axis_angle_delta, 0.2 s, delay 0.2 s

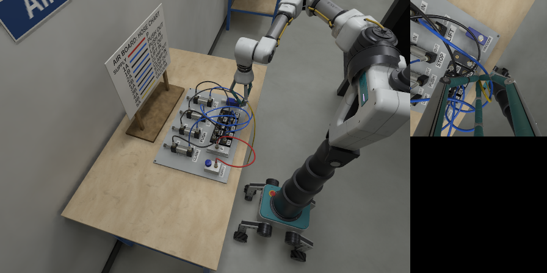R 401 -200 1001, -7 0 -100, -100 3 7, 3, tips 0 -6 199, 6 4 200, -9 6 200. Base. Camera 333 582 1841, 17 -53 -83, -95 -30 -1

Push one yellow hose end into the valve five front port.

position: 2.3 0.0 -2.0; rotation: 0.37 -0.93 -0.06 0.3; gripper: 0.0; thumb: 0.0 0.6 -0.2; index: -1.0 -0.6 -0.4; middle: 1.1 -0.7 -0.5
base: 0.0 0.0 0.0
